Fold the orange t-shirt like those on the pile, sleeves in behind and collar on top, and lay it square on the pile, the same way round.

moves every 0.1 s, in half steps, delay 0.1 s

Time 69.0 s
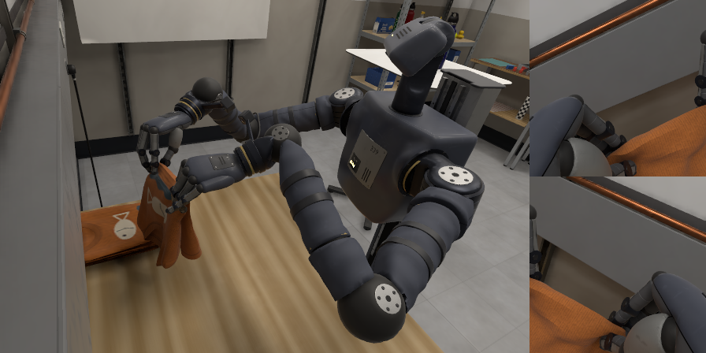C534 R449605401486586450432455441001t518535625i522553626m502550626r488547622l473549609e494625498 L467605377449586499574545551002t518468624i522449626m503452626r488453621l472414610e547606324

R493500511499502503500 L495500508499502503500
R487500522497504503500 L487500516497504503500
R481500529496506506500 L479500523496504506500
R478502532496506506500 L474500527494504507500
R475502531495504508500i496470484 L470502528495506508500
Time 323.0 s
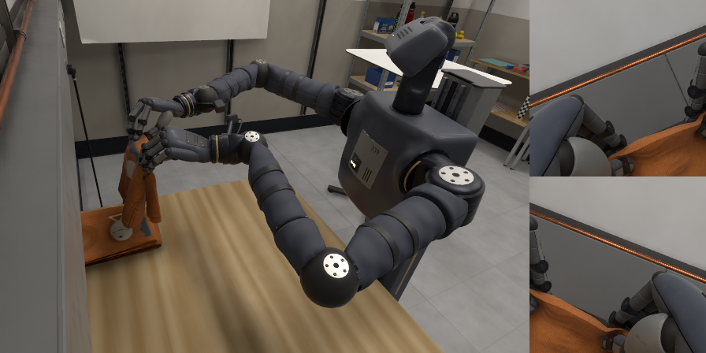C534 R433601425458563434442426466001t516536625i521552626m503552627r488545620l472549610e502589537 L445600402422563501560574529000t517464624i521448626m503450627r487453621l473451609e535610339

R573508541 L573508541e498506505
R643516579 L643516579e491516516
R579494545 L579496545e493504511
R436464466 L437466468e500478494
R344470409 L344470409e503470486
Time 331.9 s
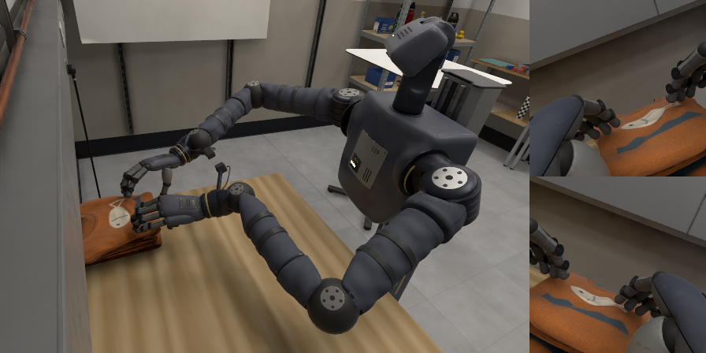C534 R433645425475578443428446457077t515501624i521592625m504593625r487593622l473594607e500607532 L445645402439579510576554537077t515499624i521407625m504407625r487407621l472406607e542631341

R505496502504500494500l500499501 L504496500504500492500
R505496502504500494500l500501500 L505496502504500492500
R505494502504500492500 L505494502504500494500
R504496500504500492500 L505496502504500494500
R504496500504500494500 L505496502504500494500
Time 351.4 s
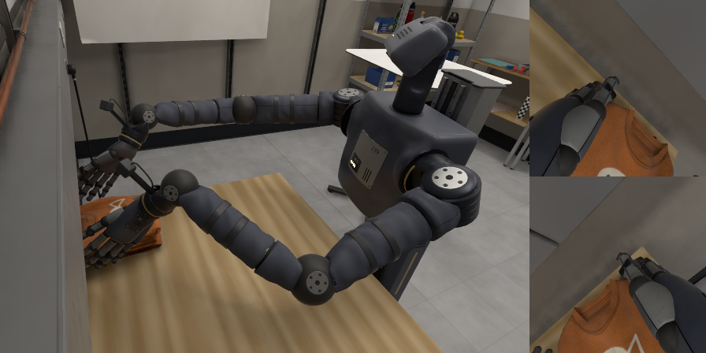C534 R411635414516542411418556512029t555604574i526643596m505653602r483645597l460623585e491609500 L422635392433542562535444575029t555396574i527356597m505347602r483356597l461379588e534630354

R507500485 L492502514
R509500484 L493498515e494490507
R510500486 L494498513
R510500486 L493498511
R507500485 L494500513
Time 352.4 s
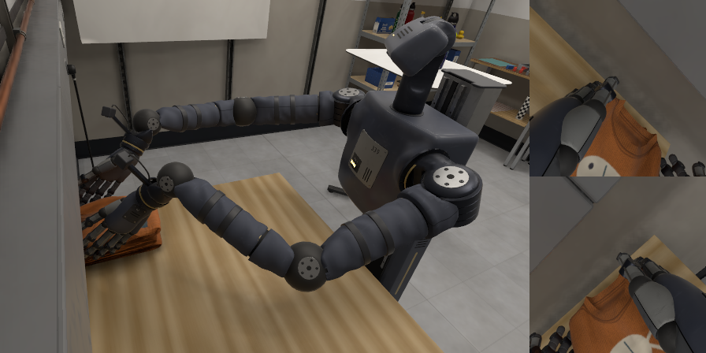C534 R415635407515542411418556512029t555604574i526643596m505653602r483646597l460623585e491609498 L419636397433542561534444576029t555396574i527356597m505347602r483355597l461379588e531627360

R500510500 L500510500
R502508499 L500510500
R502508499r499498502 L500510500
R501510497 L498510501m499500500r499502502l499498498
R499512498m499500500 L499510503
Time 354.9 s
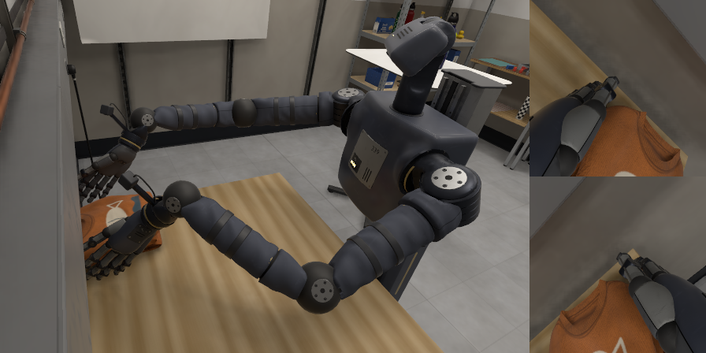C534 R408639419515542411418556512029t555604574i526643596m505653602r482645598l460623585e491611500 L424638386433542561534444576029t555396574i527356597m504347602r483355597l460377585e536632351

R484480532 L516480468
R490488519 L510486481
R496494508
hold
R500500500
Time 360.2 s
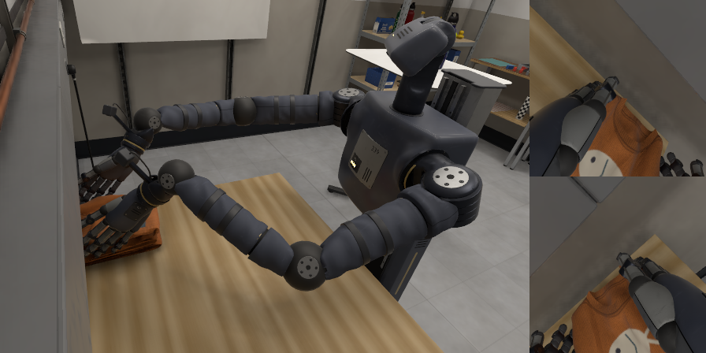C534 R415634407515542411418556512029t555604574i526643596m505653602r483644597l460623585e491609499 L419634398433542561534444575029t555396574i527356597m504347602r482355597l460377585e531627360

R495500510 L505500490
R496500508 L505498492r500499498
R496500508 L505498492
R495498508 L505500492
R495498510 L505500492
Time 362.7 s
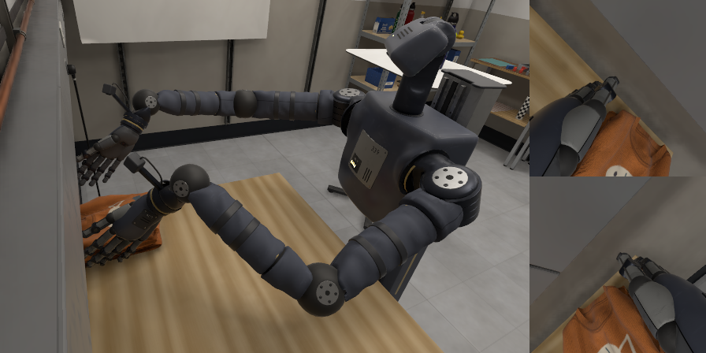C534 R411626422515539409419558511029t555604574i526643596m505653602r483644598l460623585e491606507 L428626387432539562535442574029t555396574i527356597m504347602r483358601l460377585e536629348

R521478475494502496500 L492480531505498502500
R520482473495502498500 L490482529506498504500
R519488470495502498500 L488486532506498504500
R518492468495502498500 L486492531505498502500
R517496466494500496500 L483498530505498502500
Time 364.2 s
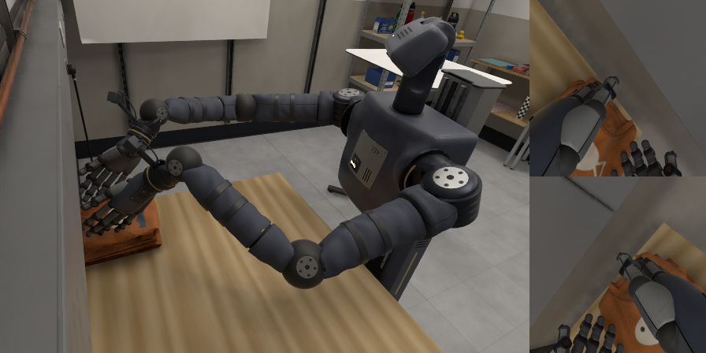C534 R420623405513528405423563508029t555604574i526643596m505653602r483644598l460623585e491608503 L420624403427528563535437569029t555396574i527356597m504347602r483358601l460377585e530628361

R498508505 L502508495e505500490
R498508505 L502508495
R498508505 L502506495
R498506505 L503508497
R498506505 L502508495
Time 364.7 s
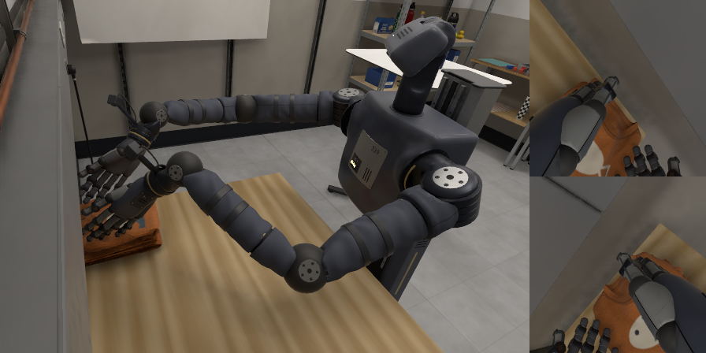C534 R419626406513528405423564508029t555604574i526643596m505653602r483644598l460623585e491609504 L420626402427528563535437569029t555396574i527356597m504347602r483358601l460377585e531629360

R500498504 L505500496
R501490504 L505490496
R501482502 L504482499
R501482504 L502480499
R501482504 L502482499
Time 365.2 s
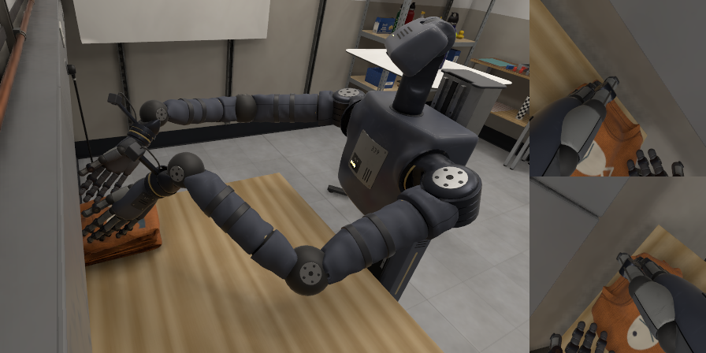C534 R419625407513528405423564508029t555604574i526643596m505653602r483644598l460623585e491609504 L421625401427528563535437569029t555396574i527356597m504347602r483358601l460377585e532629359

R500484504 L504484499
R499488503 L502488499
hold
hold
hold
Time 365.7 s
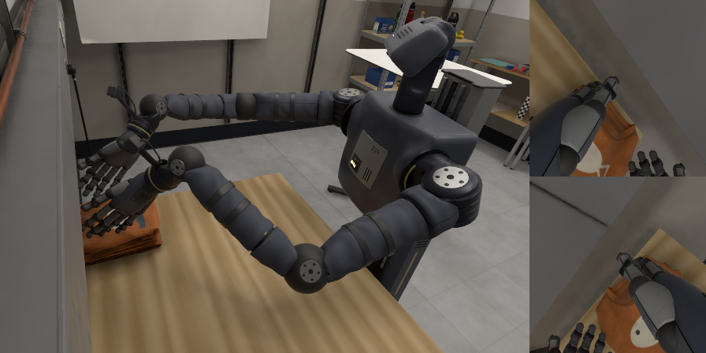C534 R419621408513528405423564508029t555604574i526643596m505653602r483644598l460623585e491607505 L421621401427528563535437569029t555396574i527356597m504347602r483358601l460377585e531627359

R502496512503498501500 L512496493497502499500
R505490524505494502500 L524490489495504498500
R506486538506492504500 L536488482492506496500
R510486545507492506500e503488535 L542488482492508496500
R512488555508492505500e509488548 L550488479492510496500
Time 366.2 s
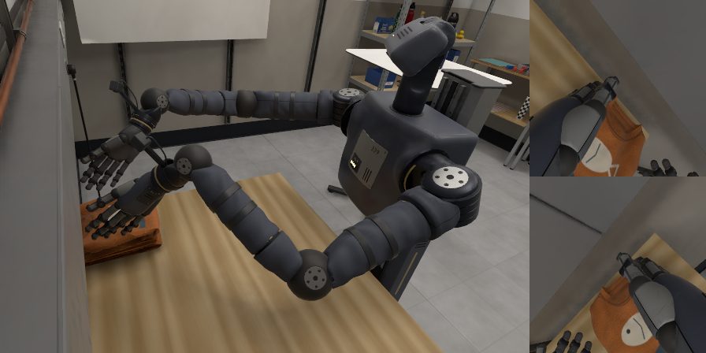C534 R420620414516532407422562507029t555604574i526643596m505653602r483644598l460623585e492607508 L427620398430532564536439570029t555396574i527356597m504347602r483358601l460377585e533628355

R513488559508490505500e511492547 L556488477492510496500
R515492563508490505500e510496545 L559492476490510495500
R516496560508492505500e514494548 L558494478492510495500
R516498554508492504500 L553496482492508496500
R515498546505494502500 L544498488495506498500
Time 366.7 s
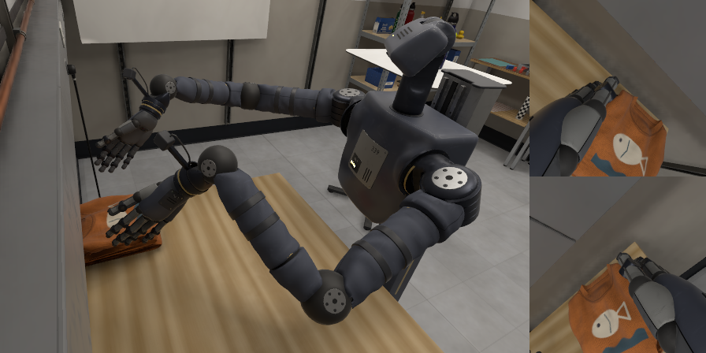C534 R424618430521540411418557506029t555604574i526643596m505653602r483644598l460623585e494604520 L442618392437540567540443572029t555396574i527356597m504347602r483358601l460377585e539629345

R510498526503496501500 L527500492497504497500
R503500509
hold
hold
R511490502 L509490507
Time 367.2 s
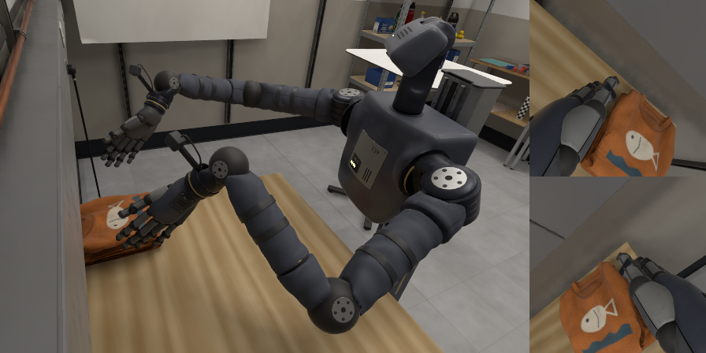C534 R426618434523542412418556505029t555604574i526643596m505653602r483644598l460623585e496604525 L447618391439542567541444572029t555396574i527356597m504347602r483358601l460377585e542630341

R524482506502500499500 L518482515e497490497
R531474510 L527474520501500497500e495486498
R536470512501500497500 L532470522e492486501
R541466512501500497500 L534466528501500497500
R544464514503500497500 L536466527501500497500
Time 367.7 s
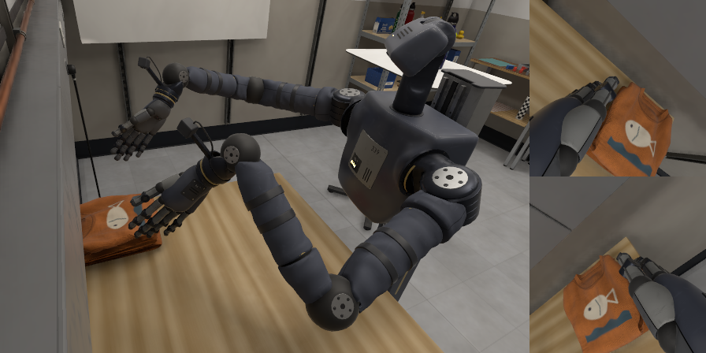C534 R433612436523542412418557506029t555604574i526643596m505653602r483644598l460623585e498602530 L453612395439542567540443572029t555396574i527356597m504347602r483358601l460377585e541628341

R545464513503500497500 L536464527500500496500
R545464511503500497500 L536464527500500496500
R541466512501500497500 L536466527503500497500
R538470511501500497500 L532468524503500497500
R533474509501500497500 L527474522
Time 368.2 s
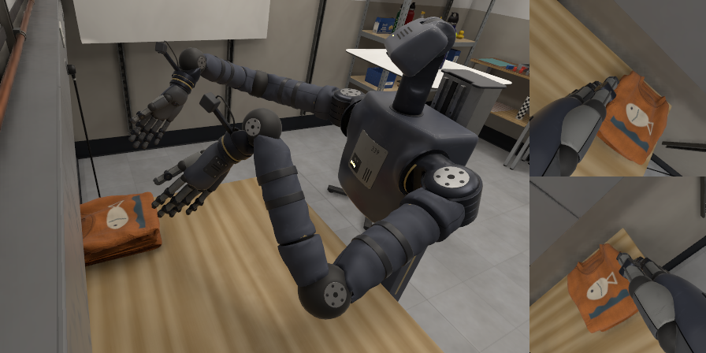C534 R444603440524544413420559508029t555604574i526643596m505653602r483644598l460623585e501598536 L463603402440543567537440571029t555396574i527356597m504347602r483358601l460377585e537624343

R526478507501498497500 L522480518
R515488505 L512488508499500498500
L503496503
hold
L500500500
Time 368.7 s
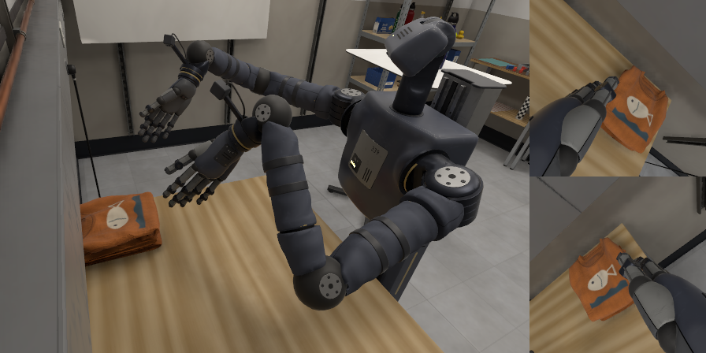C534 R449599441525544414420560508029t555604574i526643596m505653602r483644598l460623585e503597539 L466599405441544567536440571029t555396574i527356597m504347602r483358601l460377585e535621346

hold
Lt511508504i499505505m500502502r500496496
Lt523533520i497516515m500512511r500501501l501501502
Lt514562538i495527522m500529519r502516512l503503504
Lt479585545i496526519m500533518r504523517l507509510
Lt441585530m500533512r504524515l510515514
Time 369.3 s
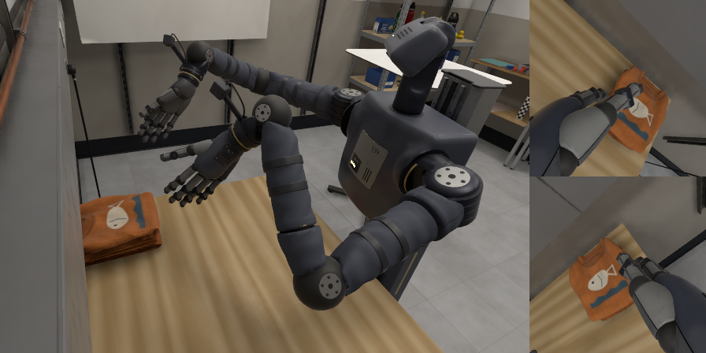C534 R449599441525544414420560508029t555604574i526643596m505653602r483644598l460623585e503597539 L466599405441544568536440571045t577426594i524372612m504361614r483361605l461378587e535621346

Lt446555512i499513506m500520505r502517509l508512511
Lt468529499r501515506l504507505
Lt488510497l502505503
hold
Rt511492505i499495506m500498502 Ll501501501
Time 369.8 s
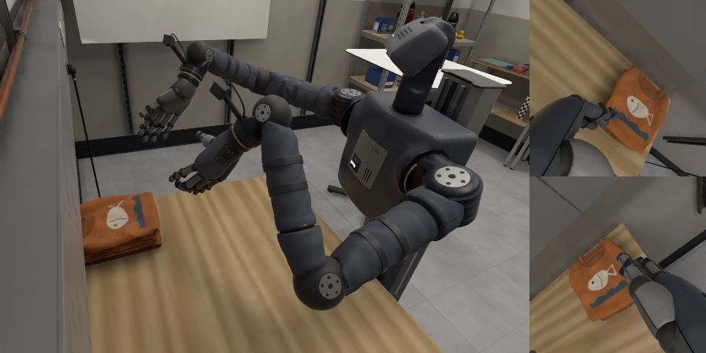C534 R449599441525544414420560508029t555604574i526643596m505653602r483644598l460623585e503597539 L466599405441544568536440571096t517511624i521395624m504393625r487392622l471394601e535621346

Rt523467521i498489513m500488511r501495506l501499502
Rt514437538i496474521m499473518r502484514l504494507
Rt479415545i496473520m499461519r504478517l508488513 Ll500501501
Rt442415529i497481512m500470512r504477515l509486513
Rt446445512i498486507m500481505r502483509l507491508
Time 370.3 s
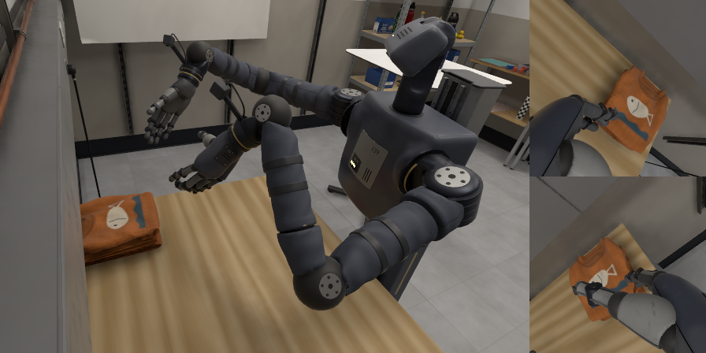C534 R449599441525544414420560508063t571545612i523620617m504625621r485630611l464617592e503597539 L466599405441544567536440571096t515512623i521395625m504394626r487393622l472395602e535621346

Rt467471499m500492501r501485506l503496503
Rt488490497l502496503
hold
hold
Rr500499500
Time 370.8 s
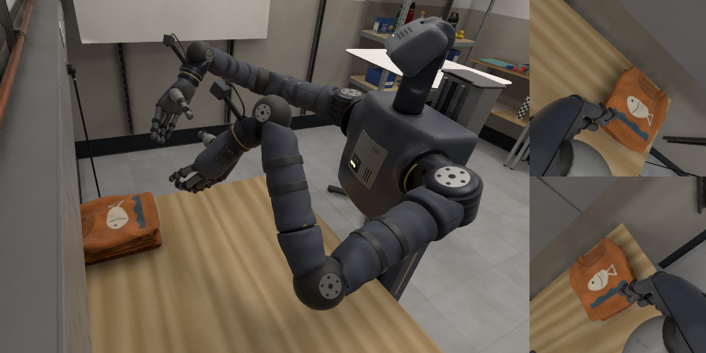C534 R449599441525544414420560508096t516488623i521606624m504606625r487608621l472605602e503597539 L466599405441544568536440571096t515512623i521395625m504394626r487393622l472396602e535621346

hold
hold
hold
hold
hold
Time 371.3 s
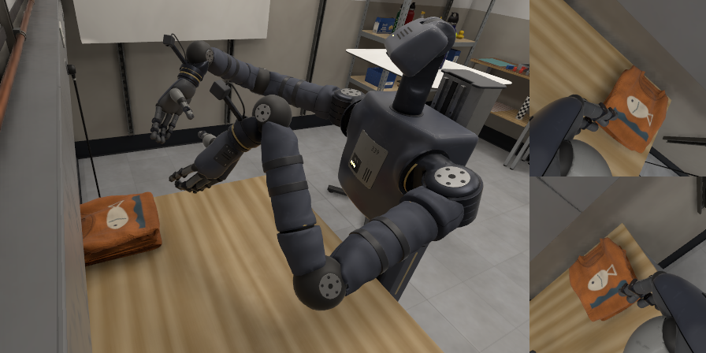C534 R449599441525544414420560508096t515488623i521606624m504606625r487607621l472605602e503597539 L466599405441544568536440571096t515512623i521395625m504394626r487393622l472396602e535621346

hold
hold
hold
hold
hold
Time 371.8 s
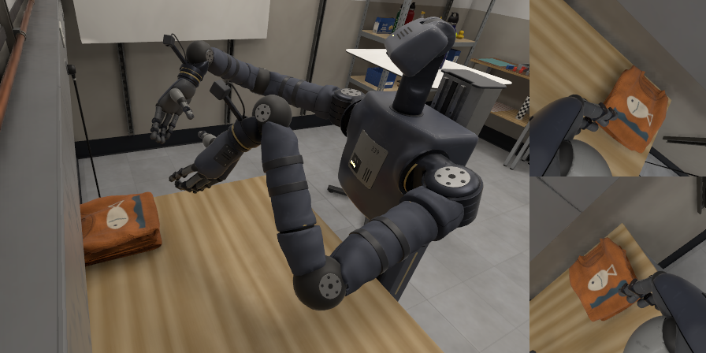C534 R449599441525544414420560508096t515488623i521606624m504606625r487607621l472605602e503597539 L466599405441544568536440571096t515512623i521395625m504394626r487393622l472396602e535621346

done
